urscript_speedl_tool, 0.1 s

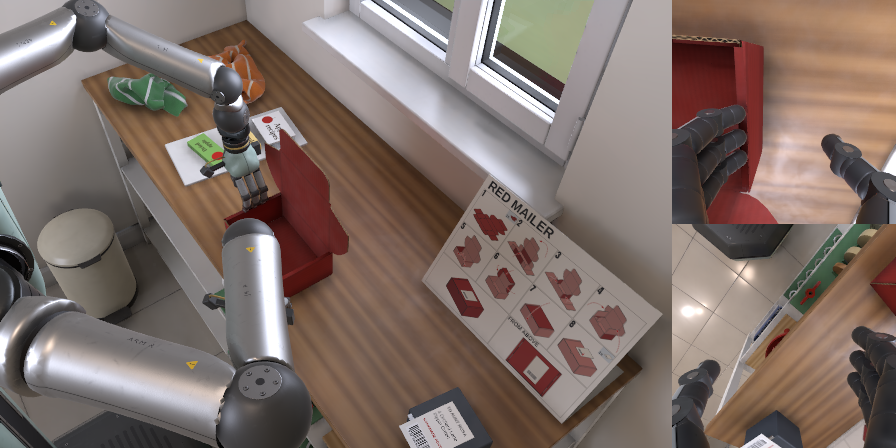R -124 976 553, 1 100 9, 17 -9 98, 118, tips 0 -68 145, 23 67 147, 0 67 147, -23 67 147. L -218 1081 1021, 2 100 -3, -55 4 83, 68, tips 0 44 145, 23 -42 146, 0 -42 146, -23 -42 146. Base. Camera 1176, 0 76 65, 100 0 0

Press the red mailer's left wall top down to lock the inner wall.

speedl(in_tool([0.000, 0.000, 0.000, 0.00, 0.00, 0.00]), a=5) # right
rq_move(18) # right
set_thumb([0.000, 0.000, 0.000]) # right
set_index([0.000, 0.000, 0.000]) # right
set_middle([0.000, 0.000, 0.000]) # right
set_ring([0.000, 0.000, 0.000]) # right
speedl(in_tool([0.001, 0.002, -0.061, 0.00, 0.00, 0.00]), a=5) # left
rq_move(105) # left
set_thumb([0.000, 0.026, 0.000]) # left
set_index([0.000, -0.040, 0.014]) # left
set_middle([0.000, -0.030, 0.000]) # left
set_ring([0.000, -0.031, 0.000]) # left
set_base([0.000, 0.000, 0.00])
